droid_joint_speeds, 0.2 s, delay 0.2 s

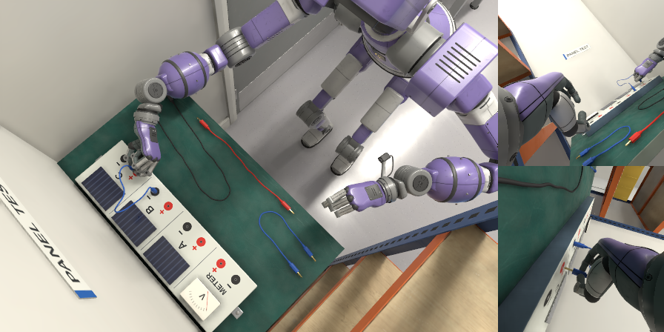R joints 82 22 -8 62 74 -52 -126, 783 -237 80, 93 -3 -36, 5 100 5, 1, tips 18 35 106, 19 55 108, 6 46 62, -10 44 55. L joints 15 62 6 140 -1 -18 61, 494 199 135, 75 -34 -58, -52 24 -82, 11, tips 18 -29 106, 18 -66 107, 6 -43 74, -10 -40 66. Torso joints 301. Base. Camera 760 210 1123, -20 -21 -96, -71 70 -1

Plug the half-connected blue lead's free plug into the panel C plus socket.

[-0.05, 0.00, 0.01, 0.01, 0.02, 0.02, -0.04, 1.00, 0.000, 0.000, 0.000, 0.000, 0.000, 0.000, 0.000, 0.000, 0.000, 0.000, 0.000, 0.000, 0.00, 0.00, 0.00, 0.00, 0.00, 0.00, 0.00, 0.88, 0.000, 0.000, 0.000, 0.000, 0.000, 0.000, 0.000, 0.000, 0.000, 0.000, 0.000, 0.000, 0.000, 0.000, 0.000, 0.00]
